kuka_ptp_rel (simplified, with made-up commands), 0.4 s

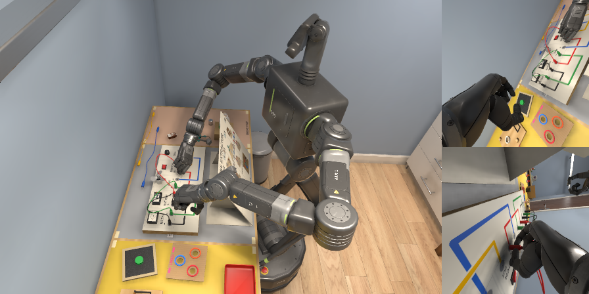R joints 35 55 -72 103 45 -12 -40, 446 -165 35, 65 4 -76, 8 99 12, 1, tips 16 35 105, 18 57 109, 6 45 63, -10 43 56, -22 42 51. L joints 99 59 -104 112 75 -42 8, 484 195 251, 19 8 -98, -65 76 -7, 9, tips 18 -30 106, 18 -64 108, 6 -44 74, -10 -40 66, -21 -39 59. Torso joints 377. Base. Camera 599 762 1118, -26 -66 -70, -94 33 4

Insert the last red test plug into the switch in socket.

R: PTP_REL {A1 -0.15, A2 0.02, A3 -0.27, A4 -0.37, A5 0.00, A6 0.56, A7 -0.16}
R: GRIP(0.1)
L: GRIP(9.3)
